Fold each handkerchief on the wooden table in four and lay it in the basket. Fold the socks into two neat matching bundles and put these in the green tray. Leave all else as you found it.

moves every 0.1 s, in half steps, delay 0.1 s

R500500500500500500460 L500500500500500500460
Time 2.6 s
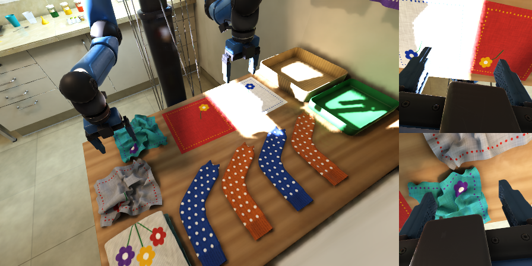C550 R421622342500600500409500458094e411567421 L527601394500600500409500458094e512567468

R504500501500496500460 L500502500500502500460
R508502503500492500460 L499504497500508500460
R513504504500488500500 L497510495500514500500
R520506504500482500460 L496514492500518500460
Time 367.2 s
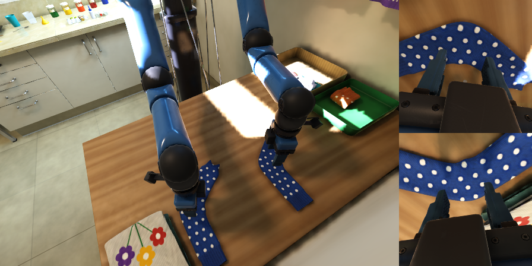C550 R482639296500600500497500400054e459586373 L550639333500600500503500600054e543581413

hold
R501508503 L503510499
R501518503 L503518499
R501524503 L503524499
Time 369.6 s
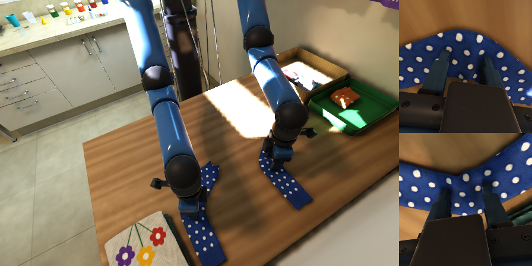C550 R483650297500600500497500400044e460586373 L551650333500600500502500600041e544580412

hold
R500504500500500500493 L500504500500500500494
hold
hold
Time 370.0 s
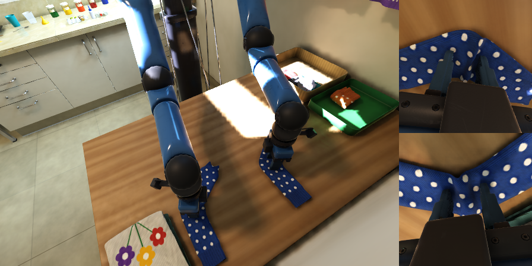C550 R483650297500600500497500400042e460586373 L551650333500600500502500600036e544580412

R500504500502500501504
hold
hold
R499502502500500500494 L500502500502500501493
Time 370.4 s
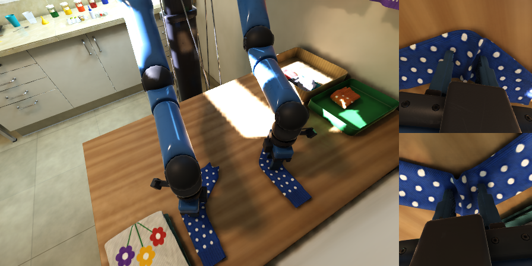C550 R483650297500600500497500400035e460585373 L551650333500600500502500600036e544580412

hold
R498504499
R498504499500500500504
hold
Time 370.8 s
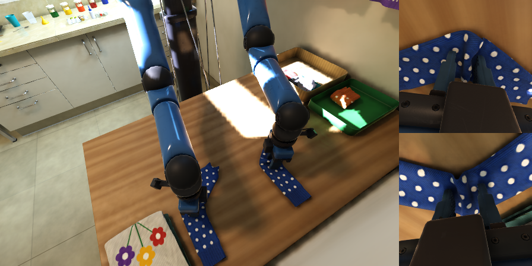C550 R483650297500600500497500400034e460586373 L551650333500600500502500600029e544579411

hold
R499504502500500500493 L500504500500500500495
hold
hold
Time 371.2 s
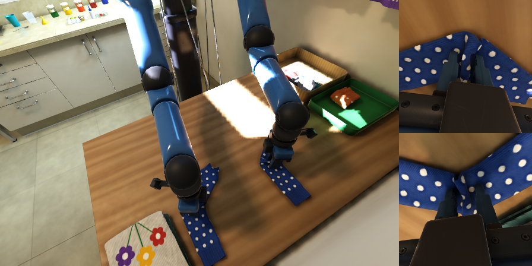C550 R482650297500600500497500400030e460586373 L551650333500600500502500600024e544579411

R500504500502500501500
R500504500502500501494 L500502500500500500493
hold
hold
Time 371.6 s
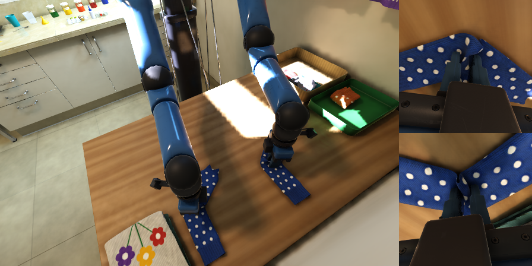C550 R482650297500600500497500400017e460586373 L551650333500600500502500600017e544579412

hold
R500502500500500500497 L500502500500500500497
R500500500
L500498500
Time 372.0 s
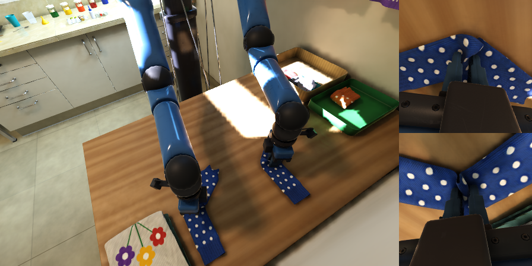C550 R482650297500600500497500400014e460586373 L551650333500600500502500600014e544579412

R500500500
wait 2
R500500500500500500493 L500500500500500500493
R500500500500500500493 L500500500500500500493
R500500500500500500493 L500500500500500500493
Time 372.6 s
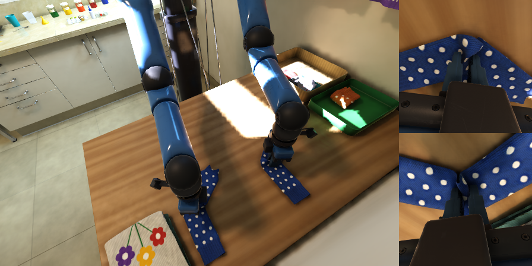C550 R482650297500600500497500400014e460586373 L551650333500600500502500600014e544579412

hold
hold
R500500500500500500495
hold
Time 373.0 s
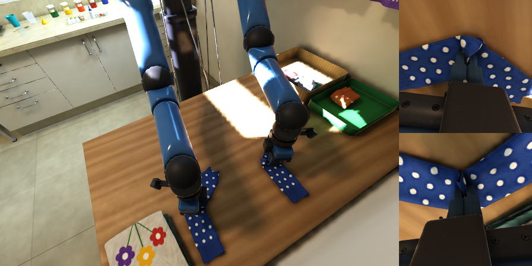C550 R482650297500600500497500400004e460586373 L551650333500600500502500600005e544579412

hold
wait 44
R499488502 L500488500
R499474502 L500474500
R502458501498500499500 L500460500498500499500
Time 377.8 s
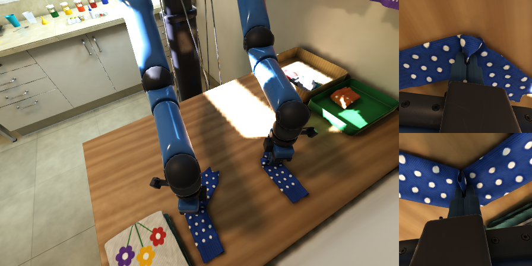C550 R482648297500600500497500400004e460586373 L551648333500600500502500600005e544580412

R503446503496500499500 L501448498
R504440506494500500500 L499442497494500500500
R504436506491500501500 L499440497489500501500
R506436506487500502500 L499440497487500500500
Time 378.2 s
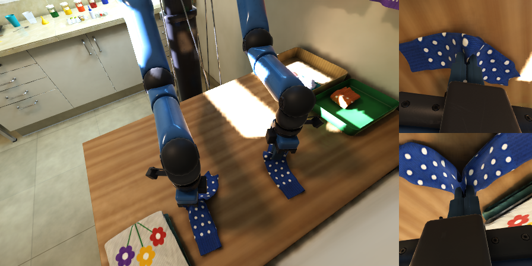C550 R483636297500600496497496400004e460588375 L551637332500600496502504600005e544582414

R508438509485500501500 L498438493485500501500
R509438511483500501500 L496440492485502501500
R509438511483500501500 L497438491485500501500
R510438514481500500500 L496436488483500501500
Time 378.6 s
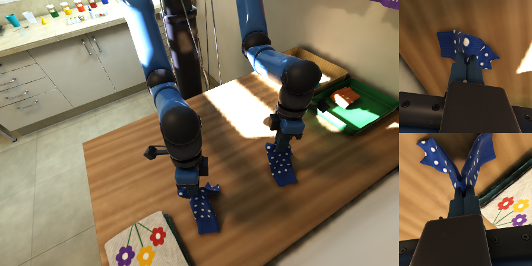C550 R485622299500599483498483401004e460592379 L550623331500599484503516599005e543586417

R514440515478500501500 L495436484481500500500
R517446518478502501500 L494444481481500500500
R516454520480502502500 L494454481483500501500
R516466516483500501500 L495470484485500501500
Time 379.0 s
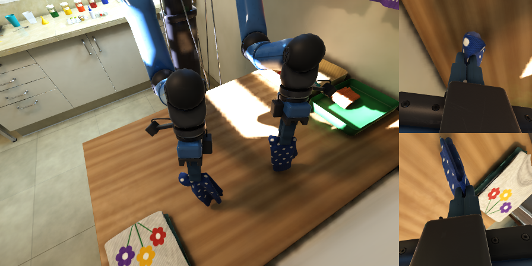C550 R488609303499595468497468405004e462596384 L549610327500596471503529596005e543586417

R513480513487500500500 L496484486489500501500
R508492507 L497500491494500500500
R502498501 L497512495
L499522497497500501500
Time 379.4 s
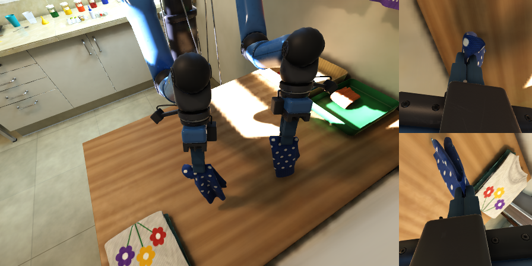C550 R490605305499592461497461408004e464598387 L549608324499593464503536593005e543587417

L499526497
L499530504498500499500
L496532513496500499500
L489532526
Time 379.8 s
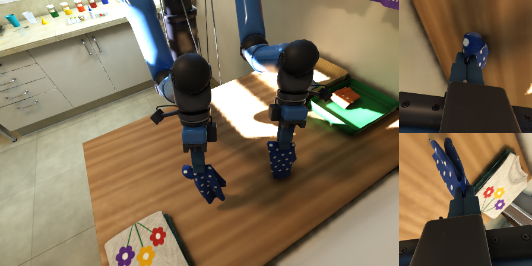C550 R490606305499592461497461408004e464598387 L548614325499593463503537593005e543589419

L485532537
L483530543498500499500
L481530544497500501500
L482530542497500501500
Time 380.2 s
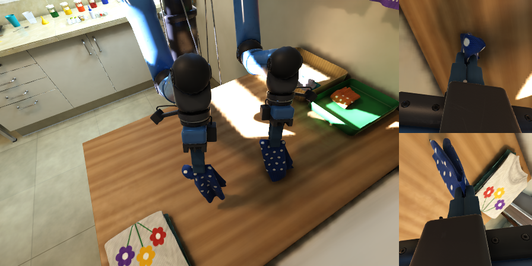C550 R490606305499592461497461408004e464598387 L545621333499592461502539592005e541597428

L483528539496500501500
L483526539
L483526539496500499500
L483526539496500499500
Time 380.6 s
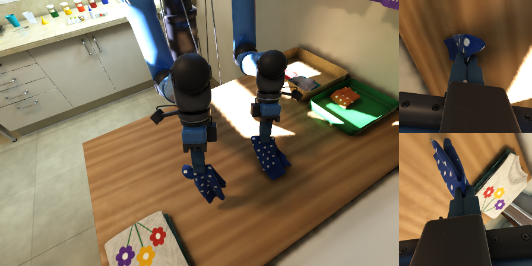C550 R490606305499592461497461408004e464598387 L541627341499591458502542591005e539605438

L482526540496500501500
L484526541
L484526541496500501500
L483526539
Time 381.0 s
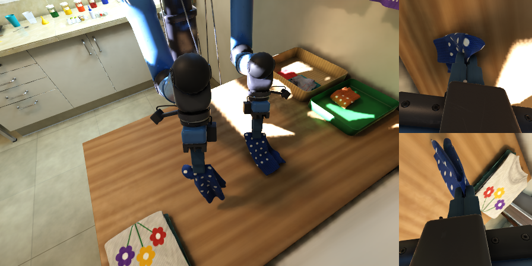C550 R490606305499592461497461408004e464598387 L537633350499590456502544590005e537611449

L482526540496500501500
L482526540494500500500
L482524540494500500500
L482524540496502501500
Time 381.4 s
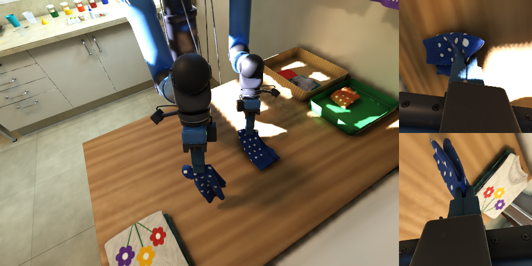C550 R490606305499592461497461408004e464598387 L533639359499588452502548588005e536616460

L483524539496502501500
L483522537496500501500
L484520535496500501500
L485518531
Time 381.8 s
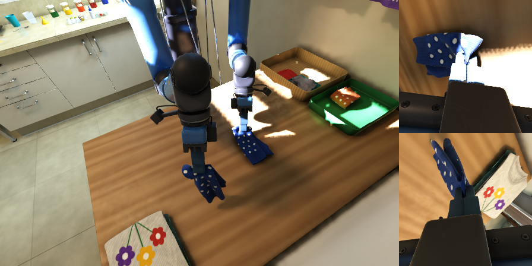C550 R490606305499592461497461408004e464598387 L529644368499586449502551586005e536618472

L487514525498500499500
L492510518
L496508513497500501500
L497504508
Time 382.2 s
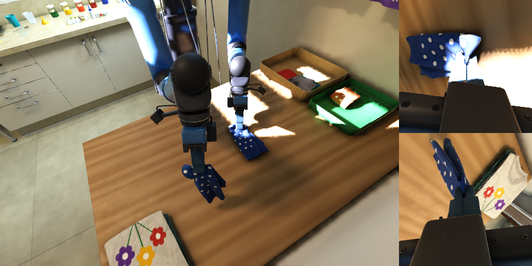C550 R490606305499592461497461408004e464598387 L527647373499585448503552585005e536619479

hold
hold
hold
L500498500501500498507
L499498502501500498519
